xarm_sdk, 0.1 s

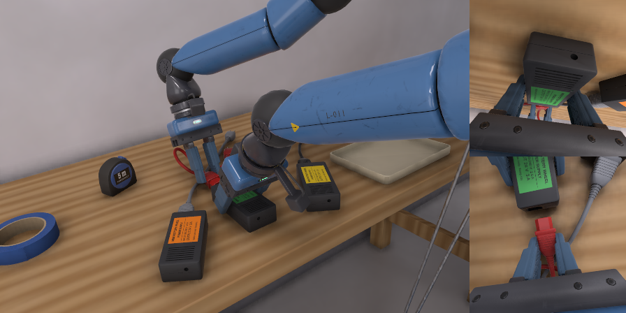R 471 -290 24, -21 32 -92, 85 53 0, 26. L 409 -194 22, 31 -50 -81, 85 53 0, 62. Base. Camera 379 373 363, 5 -91 -42, -100 -1 -9
right.set_servo_cartesian([470.6, -289.7, 24.2, -179.8, -22.5, 121.9])
right.set_gripper_position(232)
left.set_servo_cartesian([409.1, -194.4, 22.2, 179.9, 36.1, 122.0])
left.set_gripper_position(561)
base.move(0.0, 0.0, 0.0)

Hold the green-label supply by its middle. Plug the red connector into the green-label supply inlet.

right.set_servo_cartesian([465.4, -289.8, 22.9, -182.0, -22.8, 122.8])
right.set_gripper_position(0)
left.set_servo_cartesian([409.2, -194.4, 21.9, 180.0, 36.1, 122.1])
left.set_gripper_position(470)
base.move(-0.1, -0.1, 0.0)
